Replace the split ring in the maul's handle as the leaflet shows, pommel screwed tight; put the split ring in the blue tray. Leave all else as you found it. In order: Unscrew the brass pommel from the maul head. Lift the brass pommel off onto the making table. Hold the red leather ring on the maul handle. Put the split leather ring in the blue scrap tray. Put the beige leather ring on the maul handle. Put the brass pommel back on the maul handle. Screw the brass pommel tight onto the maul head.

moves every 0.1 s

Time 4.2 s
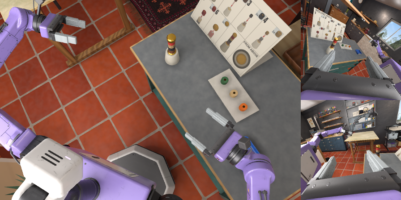C572 R518683286426507567567501574094e551710171 L417680372596521482492459409094e328673307

hold
R500498500 L500498500
R500494500e500494500 L500493500e500494500
R500487500e500487500 L500486500e500487500
R500479500e500479500 L500479500e500479500
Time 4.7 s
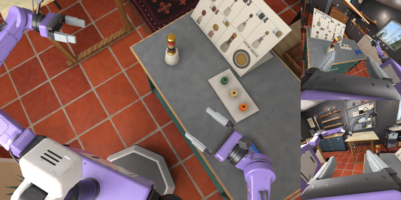C572 R518681286426507567567501574094e551708171 L417678372596521482492459409094e328671307

R500472499e501474501 L500473500e500474500
R500467500e501472501 L500468500e501471500
R500467500e501471501 L500467500e501470500
R500470500e501472501 L500469500e500471500
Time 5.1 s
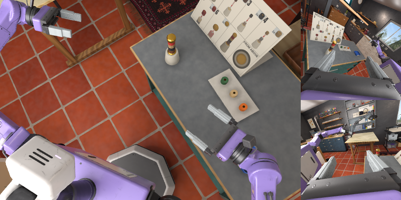C572 R518671286426507567568501574094e551699171 L417668372596521482492459409094e328662307

R500472500e500472500 L500472500e500472500
R500473500e500472500 L500473500e500472500
R500473500e500472500 L500473500e500473500
R500473500e500473500 L500473499e500473500
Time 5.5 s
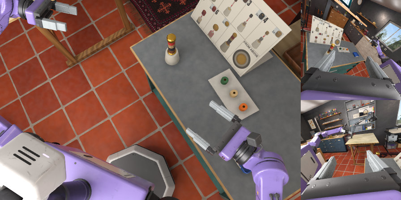C572 R518662286426507567567501574094e551690171 L417659372596521482492459409094e328653307

R500473500e500473500 L500473499e500473500
R500473500e500473500 L500474499e500473500
R500474500e499474499 L500474500e500474500
R500474500e500473500 L500473500e500473500
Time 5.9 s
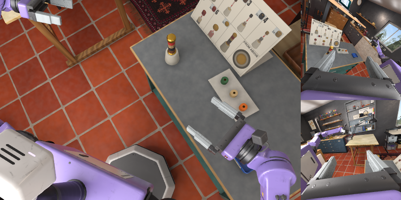C572 R518654286426507567567501574094e551681171 L417651372596521482492459409094e328644307

R500474500e500474500 L500473500e500474500
R500475500e500474500 L500475500e500474500
R500477499e499475499 L500477500e500475500
R500481500e498476498 L500482500e499477500
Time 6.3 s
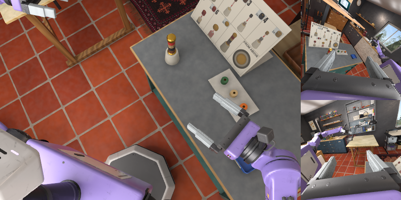C572 R518645286426507567567501574094e551672171 L417642372596521482492459409094e328635307

R500487500e498483498 L500488500e499484500
hold
R500498500
hold
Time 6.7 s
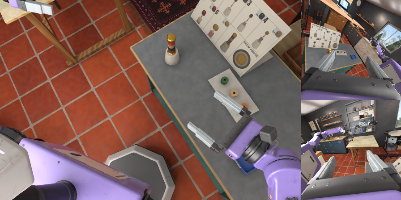C572 R518641286426507567567501574094e551668171 L417639372596521482492459409094e328631307

hold
B502500505
B509500519
B518501537
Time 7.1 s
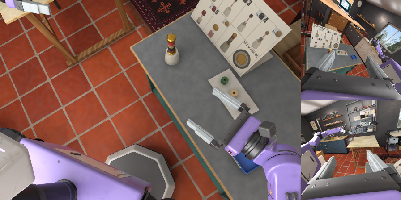C572 R517641289424507565565501576094e552668174 L413638373597521485494459409094e327631306

R499500504 L499501503 B524501549
L498502505 B524501548
B518501535
B508500517
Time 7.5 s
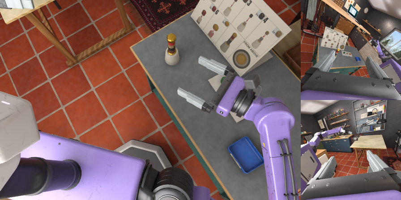C572 R511642310417507555555502583094e561668198 L397639380598521496505458409094e320631300

R501498493 L502497495
hold
hold
hold
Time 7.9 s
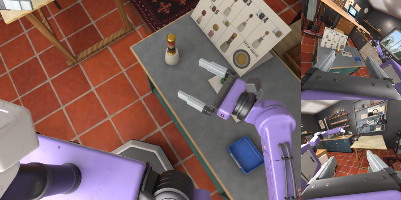C572 R512641307417507556556501583094e561668199 L398638378598521496505459409094e320631300

hold
L499500500
hold
hold
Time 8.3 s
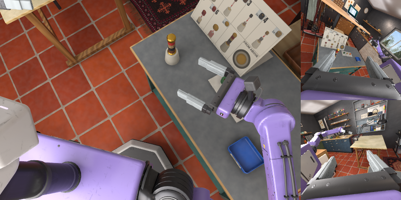C572 R511641307417507556556501583094e561668199 L398638378598521496505459409094e320631300

hold
hold
hold
R500500500500500500495 L500500500
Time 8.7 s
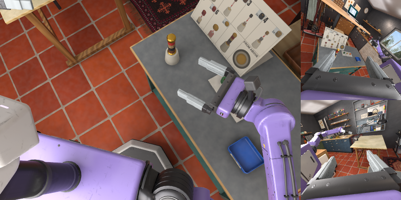C572 R511641308417507556556501583094e561668199 L398638379598521496505459409094e320631300

R499502502500499498500 L503504499
R499506506499498495491 L508509500501500501500
R496515515497496490500 L516520501502500502500
R494523524496494485493 L524529502503501503500
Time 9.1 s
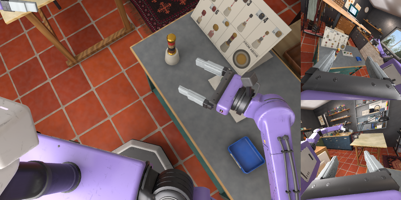C572 R511644310416514553553499585073e562666201 L401642378597522496506460408094e320631301

R492531533495493481500 L534540502503501503500
R491535539495492478494 L540548502503501503500
R491538543495492477500 L544553502504501503500
R491539544495492477495 L544555501504501503500
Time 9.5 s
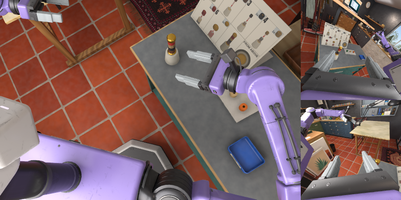C572 R508654321417534545545493589067e569656217 L413655379597525496505463407094e324630306

R491539544495492477500 L544555501504500504500
R491538543495492477495 L545555500504500504500
R492538543495492477500 L545555501505499504500
R493538543495492477497 L545556501505499504500
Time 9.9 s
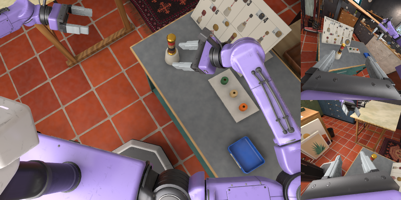C572 R505668338426560532532489594054e571646238 L429676379595530497506469405094e331630315

R493537543495492477500 L544556501505498504500
R493536542495492477500 L544555501505497504500
R493536542495492477500 L544555500505497504500
R494535541496492477500e471486559 L545555500506496504500
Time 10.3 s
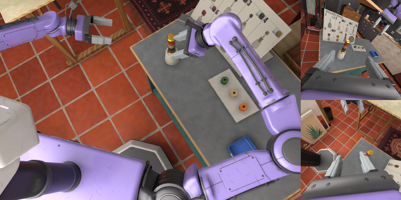C572 R503680352442579521519489598054e565638259 L444695379594534501510475404094e340635324

R494535540496492477500 L545556500506496505500
R495534540496492477500 L545556501506495505500
R495533540496492477500 L544555501506494505500
R496532539496492477500 L544555501507493505500
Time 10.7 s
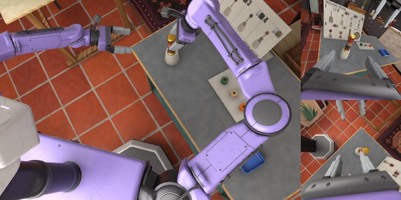C572 R501692365462592511506491599054e553635278 L460713379592539508516482403094e351645332

R496532539496492477500e448503550 L543555501507493505500
R496532538496492477500e444510547 L543555500507492506500
R496530536496492477500 L543555500507492506500
R497528533497493479500 L543554500507492506500
